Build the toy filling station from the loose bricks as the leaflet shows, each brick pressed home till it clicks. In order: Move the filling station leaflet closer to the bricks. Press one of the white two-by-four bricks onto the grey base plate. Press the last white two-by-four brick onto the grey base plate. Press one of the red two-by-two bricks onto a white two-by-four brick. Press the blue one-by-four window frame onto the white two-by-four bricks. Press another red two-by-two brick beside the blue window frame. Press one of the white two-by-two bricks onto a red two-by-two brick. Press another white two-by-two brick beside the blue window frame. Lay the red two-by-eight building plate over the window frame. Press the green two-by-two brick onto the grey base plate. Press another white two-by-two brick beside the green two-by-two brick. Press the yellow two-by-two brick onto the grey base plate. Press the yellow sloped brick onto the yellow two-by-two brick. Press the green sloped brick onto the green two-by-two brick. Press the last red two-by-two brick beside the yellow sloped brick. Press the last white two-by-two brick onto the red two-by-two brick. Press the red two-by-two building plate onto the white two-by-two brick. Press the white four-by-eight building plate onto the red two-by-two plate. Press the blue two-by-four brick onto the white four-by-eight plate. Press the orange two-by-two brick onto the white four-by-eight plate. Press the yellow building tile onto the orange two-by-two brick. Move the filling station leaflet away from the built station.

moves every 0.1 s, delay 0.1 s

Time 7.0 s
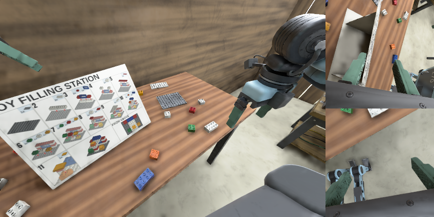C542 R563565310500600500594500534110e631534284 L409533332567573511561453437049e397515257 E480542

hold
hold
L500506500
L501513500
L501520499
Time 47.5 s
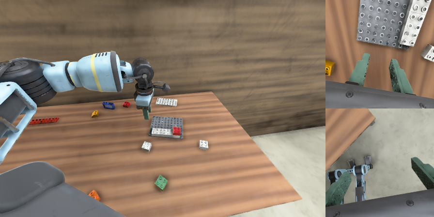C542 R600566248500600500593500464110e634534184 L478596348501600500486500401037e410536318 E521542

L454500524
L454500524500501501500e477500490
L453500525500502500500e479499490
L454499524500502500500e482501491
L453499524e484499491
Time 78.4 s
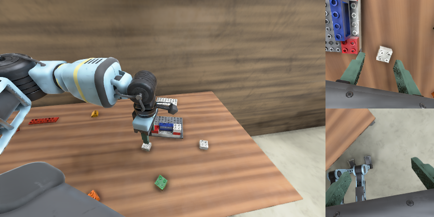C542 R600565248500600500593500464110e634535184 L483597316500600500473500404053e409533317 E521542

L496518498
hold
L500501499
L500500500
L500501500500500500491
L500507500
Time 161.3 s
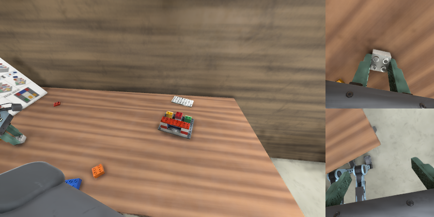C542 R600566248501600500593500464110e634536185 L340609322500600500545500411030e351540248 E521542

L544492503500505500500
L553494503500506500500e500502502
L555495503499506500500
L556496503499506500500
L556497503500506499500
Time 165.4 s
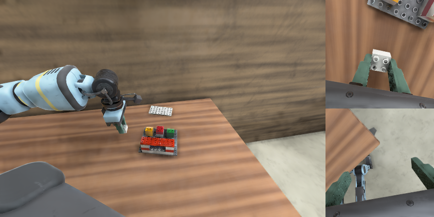C542 R600566248501600500593500464110e634536185 L455599328500600500504500400030e383545304 E521542

L510498500500501500500
L521496501500502500500
L533494502500504500500
L541493503500504500500
L546492503500505500500
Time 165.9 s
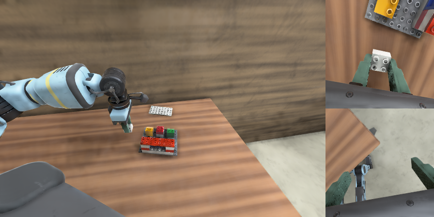C542 R600566248501600500593500464110e634536185 L463597329500600500501500400030e389545309 E521542

L547492502500505500500
L547493502501505500500e543495517
L545495502501505500500e543495514
L536499502500504499500e533498509
L525503501
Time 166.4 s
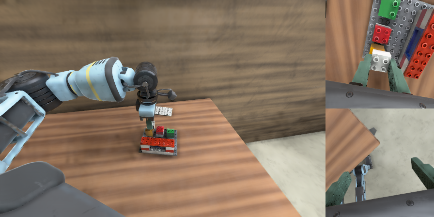C542 R600566248501600500593499464110e634536185 L488594330500600500492500400030e412544319 E521542

L512503501500501499500
hold
L500500500
hold
L500501500
L501507501
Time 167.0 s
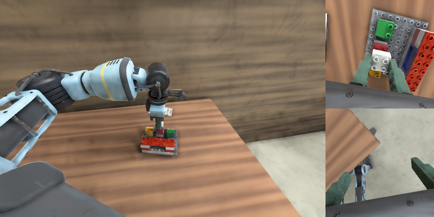C542 R600566248501600500593500464110e634536185 L495595331501600500490500400030e419545320 E521542

L502512501
L501511501
L501506500
L500503500
hold
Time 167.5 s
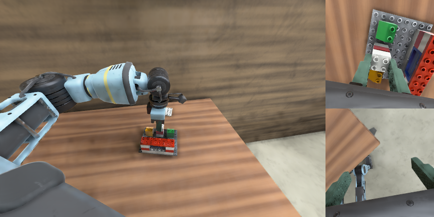C542 R600566248501600500593500464110e634536185 L495599331501600500490500400030e419547320 E521542

hold
L500506500500500501500
L499510500
L499513500499500501500
L499514500
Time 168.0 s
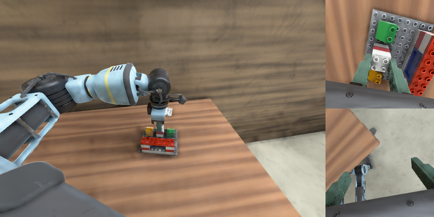C542 R600566248501600500593500464110e634536185 L495600331500600500490500400030e419547321 E521542

L499514500
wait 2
L499507500
L500502500500500500511
L500501500
hold
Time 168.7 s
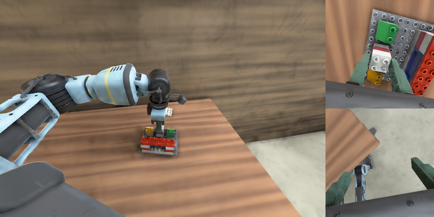C542 R600566248500600500593500464110e634536185 L495600331500600500490500400041e419547320 E521542

hold
hold
L500499500
hold
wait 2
L497493500
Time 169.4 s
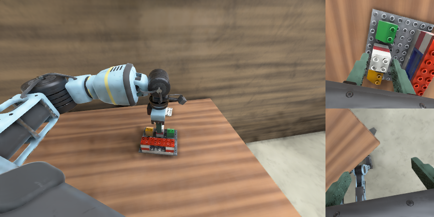C542 R600566248501600500593500464110e634536185 L495600331500600500490500400041e419547320 E521542

L491488499500499500512
L474489498500497500500
L457495497500495500500
L447500496500493500500
L445502495500493500500
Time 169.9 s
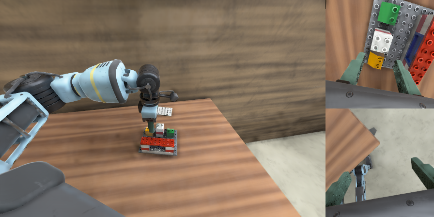C542 R600566248500600500593500464110e634536185 L485596330501600500494500400053e409546318 E521542

L445502495500493500500e449497475
L444502496499492500500e451495471
L444502496499492501500
L445503496500492501500
L445503496500493500500
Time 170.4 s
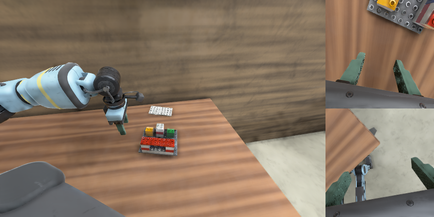C542 R600566248500600500593500464110e634536185 L455597328501600500508500400053e382545304 E521542

L444502495500493500500
L444502495500492500500
L444502496500492500500
L445502496499493500500
L444502495499492501500
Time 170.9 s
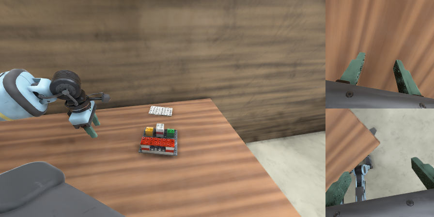C542 R600566248500600500593500464110e634536185 L425598326501600501522500403053e362543281 E521542

L445502495500492500500e481496458
L445503495500493500500e485498460
L445502496500493500500
L444502496500492500500
L444503496500492501500
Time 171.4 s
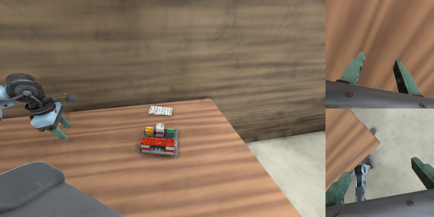C542 R600566248500600500593500464110e634536185 L395599323501600500536500407053e353540259 E521542

L444502495500492501500e496497475
L445502495500492500500e497500478
L445502496500492500500e498500482
L445502496500493500500e499499487
L445502496500493500500e499501489
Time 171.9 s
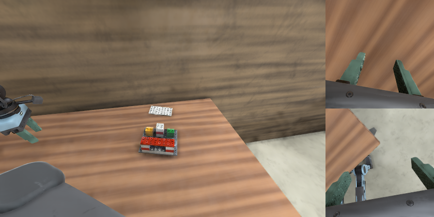C542 R600566248500600500593500464110e634536185 L365600321501600500549500413053e351539246 E521542

L445502496501492501500
L445503495500492501500
L445503495500492500500
L445503496500493500500e501503507
L445503496500493501500e501505513
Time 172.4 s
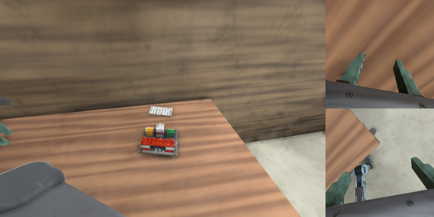C542 R600567248501600500593500464110e634536185 L335602318501600500561499421053e350539244 E521542

L447504496500493501500e502505516
L457506497500494501500
L469509499500495501500
L484506500
L495502500
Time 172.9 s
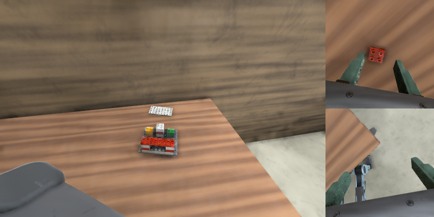C542 R600566248501600500593500464110e634536185 L310604316501600500570499428053e351541252 E521542

L500500500
hold
L500501500500500500491
L501507500
L501514501500501500500
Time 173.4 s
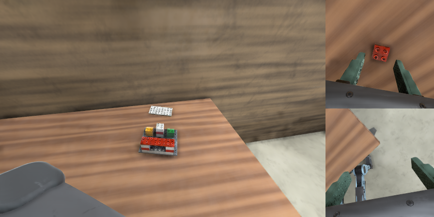C542 R600566248501600500593500464110e634536185 L309605316500600500570500429052e352541253 E521542

L501517501
L501516500
L501510500
hold
hold
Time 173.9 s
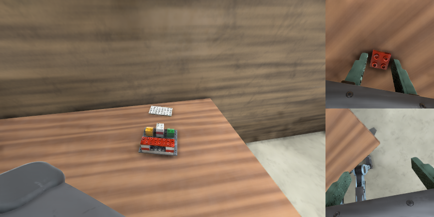C542 R600566248501600500593500464110e634536185 L309612316500600500570500428044e352542254 E521542

L500500500501500500460
L500500500500500500460
L500500500500500500465
hold
hold
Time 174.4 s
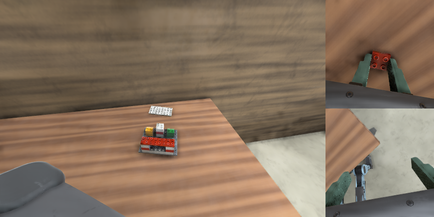C542 R600566248501600500593500464110e634536185 L309612316500600500570500428030e352542254 E521542

hold
L506494500
L514489501500499500500
L530489502500497500500e497498483
L544492503499496499500e498497481
L552493504499495500500e498498484
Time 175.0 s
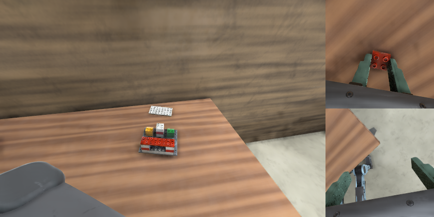C542 R600566248501600500593500464110e634536185 L316609317500600500571500430030e351541250 E521542

L555494504500494500500
L555494504500494499500
L555495504499494499500
L555495505499493499500e500501500
L555495505500494500500
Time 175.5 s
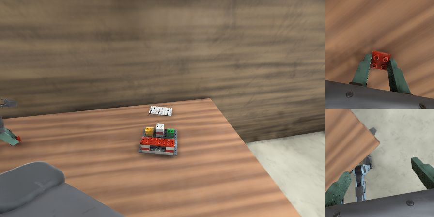C542 R600566248501600500593500464110e634536185 L345606319500600500578500437030e350538244 E521542

L555495505500494500500
L555495504500494500500
L555495504500494499500
L554494504499494499500e503505522
L555494505499494500500e504505526
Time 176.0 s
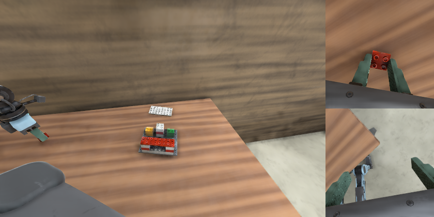C542 R600566248501600500593500464110e634536185 L374603321500600501585501447030e351538249 E521542

L554494505500494500500e506506530
L554495504500494500500
L555495505500493500500
L555495505500493500500
L554495504500494499500
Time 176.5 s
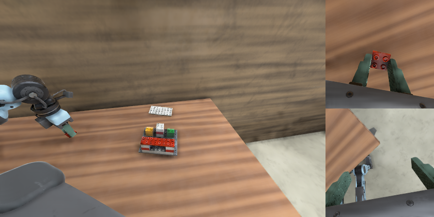C542 R600566248501600500593500464110e634536185 L404600324500600500590501457030e355541265 E521542

L555494504500494499500
L554494504500494500500
L555494505500494500500
L555495505500494500500
L555495504500494500500e537501542
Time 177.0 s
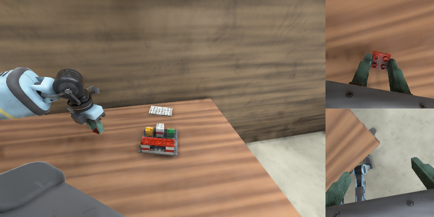C542 R600566248501600500593499464110e634536185 L433597326500600501594500467030e367544288 E521542

L555495504500494500500e541498540
L554494505500494500500
L555494504500494500500
L555494504500494499500
L555495504500494500500
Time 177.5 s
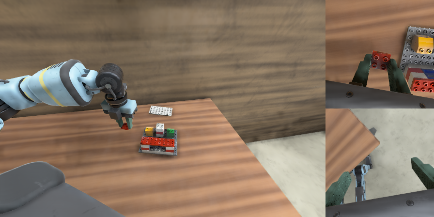C542 R600566248501600500593499464110e634536185 L463594328500600500598500478030e389544309 E521542

L554496505501494500500
L553497504501494500500e550496518
L543500503500495499500e541496512
L532503502500497499500
L516503502
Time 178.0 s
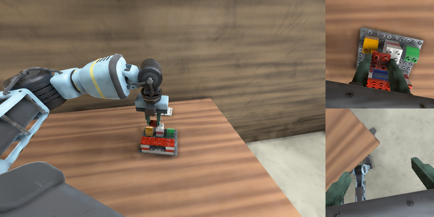C542 R600566248501600500593500464110e634536185 L490592330500600500599500489030e415543319 E521542

L505502500
L500501500
L500500500500500500500
L500501500
L500504500
L501507501501499500500
